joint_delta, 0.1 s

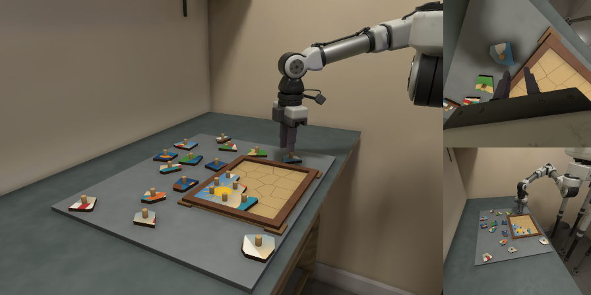R joints 92 103 -99 129 95 -74 -14, 566 -179 75, 1 1 -100, -75 66 0, 28. Torso joints 633. Base. Camera 294 650 390, 48 -81 -35, -86 -50 -1

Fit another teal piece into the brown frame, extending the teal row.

R525495493471497496406500
